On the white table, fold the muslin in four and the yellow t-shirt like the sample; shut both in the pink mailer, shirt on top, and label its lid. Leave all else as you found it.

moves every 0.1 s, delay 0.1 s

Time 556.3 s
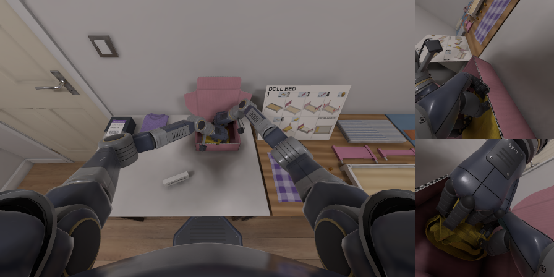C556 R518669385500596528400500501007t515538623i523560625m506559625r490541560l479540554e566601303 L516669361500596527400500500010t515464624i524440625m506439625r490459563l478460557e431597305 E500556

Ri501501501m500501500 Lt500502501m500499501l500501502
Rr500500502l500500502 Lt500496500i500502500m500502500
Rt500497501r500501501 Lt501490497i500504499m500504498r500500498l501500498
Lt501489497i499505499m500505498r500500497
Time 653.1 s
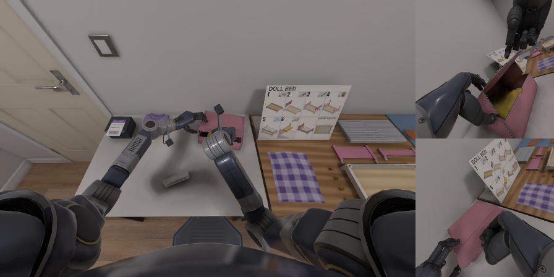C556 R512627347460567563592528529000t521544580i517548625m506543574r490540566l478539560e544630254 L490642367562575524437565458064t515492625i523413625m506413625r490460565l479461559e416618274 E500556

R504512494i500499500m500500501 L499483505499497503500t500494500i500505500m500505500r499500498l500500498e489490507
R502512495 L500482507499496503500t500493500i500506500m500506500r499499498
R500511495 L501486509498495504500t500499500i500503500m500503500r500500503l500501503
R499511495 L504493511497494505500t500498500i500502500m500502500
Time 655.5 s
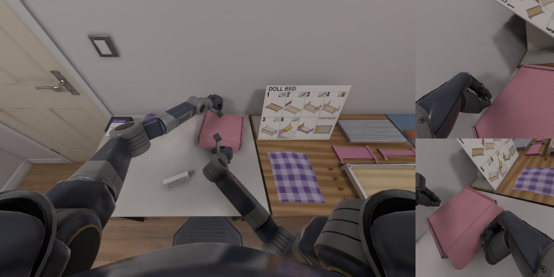C556 R512654340460566563592528529000t521544580i517551625m506544574r490540566l478539560e555631241 L516649402519595526445532423000t515459625i524448626m506449626r490460566l478461560e441590311 E500556

L500504498t502482492i498510496m499509495
Ri499503501 Lt501491497i499504498m500504498r500500497l501499497
Ri499502501 Lt501498500i499501500m501501500r500500497l501499497
Lr500500497
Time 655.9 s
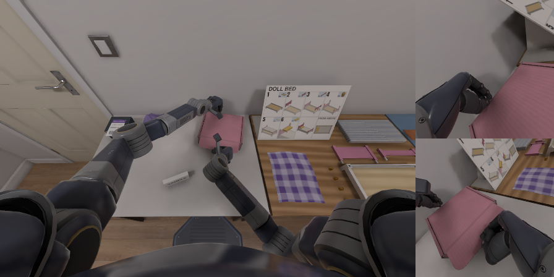C556 R512653340460566563592528529000t521544580i517552625m506544574r490540566l478539560e555631241 L516651402519595527445533423000t515457624i524450625m506450624r490460563l479461556e443591311 E500556

Ri500501500 Lm500501500r500499498l500500498
Ri500498499 L500502498t500497499i500502499l499499499
Ri501495498 L500506496
Ri501496499 L500506495l500500501
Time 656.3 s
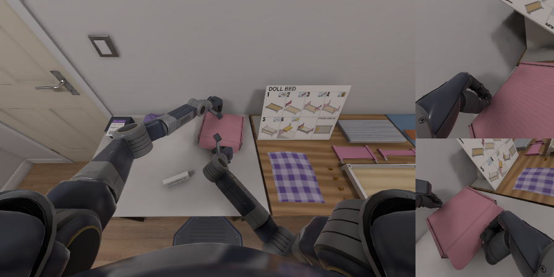C556 R512654340460567563592528529000t521544580i517551625m506544574r490540566l478539560e555631241 L516652401519595527445533423000t515458624i524450626m506450625r490459560l479460554e443592311 E500556

Ri500498500 L500505496t501493497i499504498m499504498r500500501
L500505497t502482492i497510496m499509495
Lt504473485i495515493m498514491r499499499l500499499
L500505498t504474486r499499497l500499498
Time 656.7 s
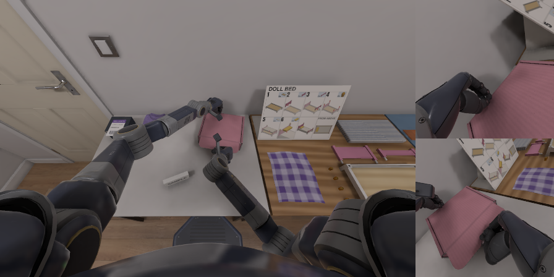C556 R512654340460566563592528529000t521544580i517548624m506544574r490540566l478539560e555631242 L516653401519594527445533423000t515455623i524450625m506450625r490459561l479460555e443592311 E500556

Lt503479489i496511495m498511494
L501504498t502481490i494509496r500499497l500499498
Lt502477488i493511495m496512493l500499498
L501505497r500499498l500499498
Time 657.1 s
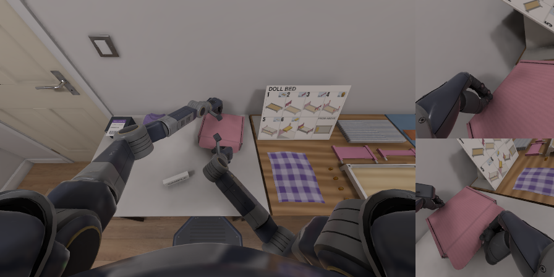C556 R512653340460566563592528529000t521544580i517547624m506544574r490540566l478539560e555631242 L516654402519594527445533423000t517453622i526451625m508451624r490458557l478458552e444593311 E500556

Li495515493m496512493
Lr500499499
Lt503476488i497517492
Lm497513493
hold
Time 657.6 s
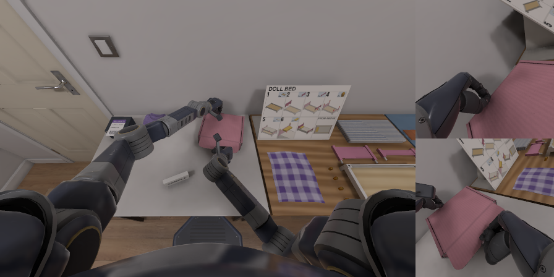C556 R512654340460566563592528529000t521544580i517547624m506544574r490540566l478539560e555631242 L516654402519594527445533423000t516453622i523448626m508451624r490457556l478458551e444593311 E500556

R501500500 Li493513494
R501501500500500499500 Li494510495
R500503500 L497506497t503483490m500510494
R500505500 Li496513494
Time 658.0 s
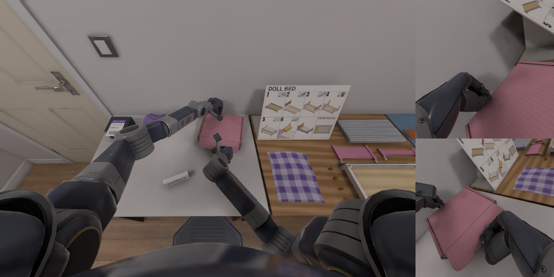C556 R512654340460567563592527529000t521544580i517547624m506544574r490540566l478539560e555631241 L516654401519594527445533423000t515446620i523452625m504454623r490457556l478458551e444593310 E500556

R500506500501500500500i500502501 Li494511495
R501507500 L498506497i494511495m499509495
R500509501501500500500 Lt502486491m499507496
R500510502501500500500 Lt502488493i497511495m499502500r500500499l500500499
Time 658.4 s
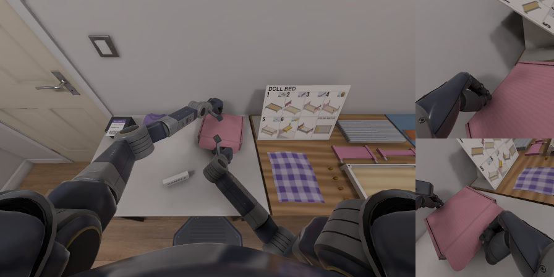C556 R512656341460566564592527529000t521544580i518546624m506544574r490540566l478539560e555631241 L516654402520594527445534423000t515446620i524451625m505458619r490457556l478458551e444593311 E500556

R500510502502500499500i499503501 L499507497t500495497i497506498m499499502r500499498l500499498
R500509503 Lt499504501i498502500m500496504
R500509504501500500500 Lt499511504i499499501m501493505
R500509505i499505502 Lr500501502l501501502
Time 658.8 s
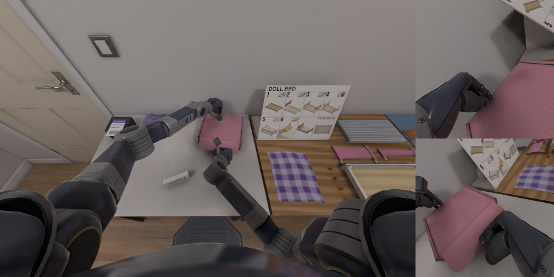C556 R513659342461565566592525530000t521544580i518545623m506544574r490540566l478539560e556631241 L516654402520594527445534423000t515445619i525451625m504458621r490456554l477457549e444593311 E500556

R500509505501500500500 Lr500502504l501502504
R501508506i498507502 Lt497510503i500501500r500502504l501502504
R501506507501500500500i498508502 Li501500500r500501503l501501503
R502505508i498507502 Lt496510502r500500502l501501502
